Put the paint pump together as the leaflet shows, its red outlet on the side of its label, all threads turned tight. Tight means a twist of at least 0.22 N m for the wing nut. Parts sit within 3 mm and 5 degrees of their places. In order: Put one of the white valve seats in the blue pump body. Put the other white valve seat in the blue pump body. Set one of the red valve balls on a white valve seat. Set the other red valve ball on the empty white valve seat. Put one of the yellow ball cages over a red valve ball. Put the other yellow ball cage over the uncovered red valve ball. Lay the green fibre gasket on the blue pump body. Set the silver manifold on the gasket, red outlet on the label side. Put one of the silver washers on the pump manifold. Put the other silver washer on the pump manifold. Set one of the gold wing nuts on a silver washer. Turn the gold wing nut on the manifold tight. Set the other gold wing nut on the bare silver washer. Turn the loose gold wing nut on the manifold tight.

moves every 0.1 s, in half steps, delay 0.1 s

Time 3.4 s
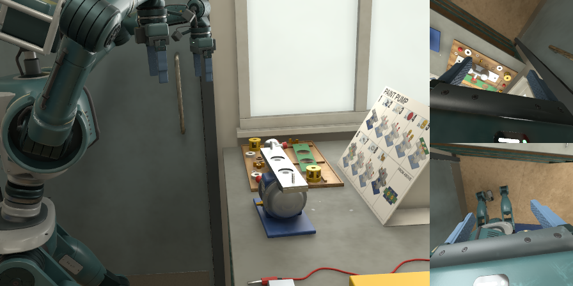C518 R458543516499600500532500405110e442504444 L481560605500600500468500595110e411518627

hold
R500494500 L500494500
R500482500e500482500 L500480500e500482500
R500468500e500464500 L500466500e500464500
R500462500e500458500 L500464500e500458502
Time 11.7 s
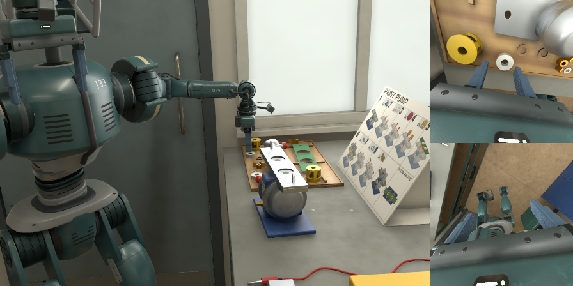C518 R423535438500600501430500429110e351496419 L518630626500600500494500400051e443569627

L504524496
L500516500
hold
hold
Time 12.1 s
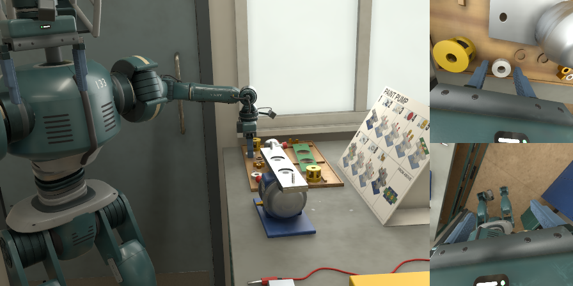C518 R423535438500600501430500429110e351496419 L519634625500600500494500400051e444571627

L500500498500500500477
hold
L500500500
hold
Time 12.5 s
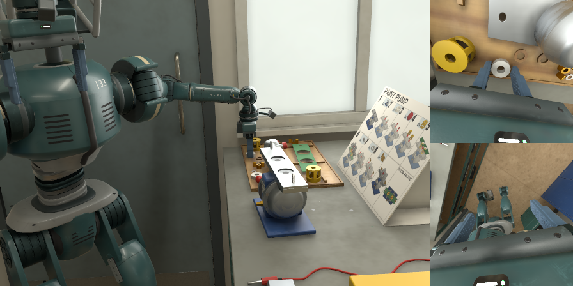C518 R423535438500600501430500429110e351496419 L519634625501600500494500400036e444571627

hold
hold
hold
L500500500500500500490
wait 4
L500472500
L500440500e494488503
L499412494e498480504
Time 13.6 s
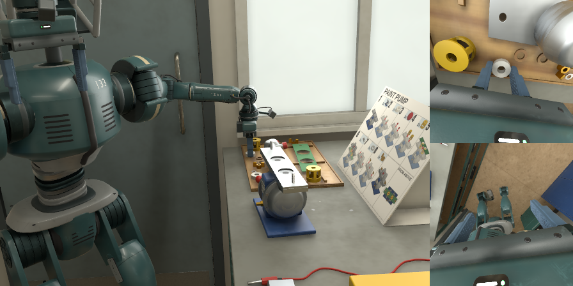C518 R423535438500600501430500429110e351496419 L519634625500600500494500400035e444570627

L501396486e507470505
L504394461500498502500e515464505
L507404433e524454504
L511430406500496500500e530456503
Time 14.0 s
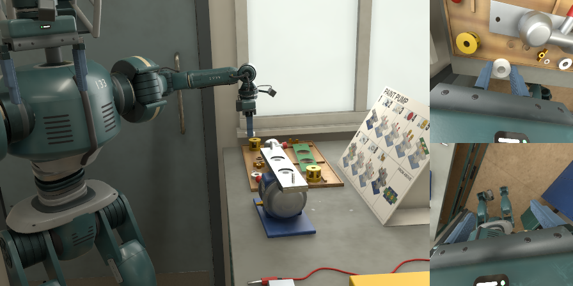C518 R423534438500600501430500429110e351496419 L519611621501600500495500400035e444564628

L513454392500494500500e538454500
L514468382
L514476378498496500500
L514480380498494500500
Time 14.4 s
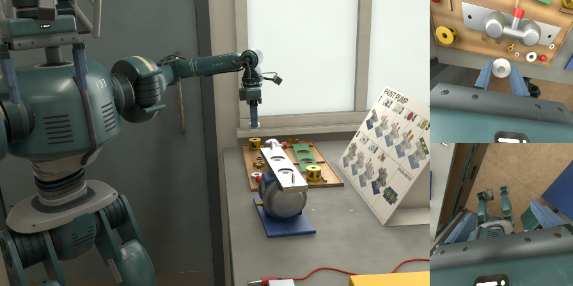C518 R423534438500600501430500429110e351496419 L522599599501600501498501400035e453555628

L514478380498494500500e584498477
L514478380500496500500e589500467
L514478380500496500500e596498458
L514478380500494500500e597494446
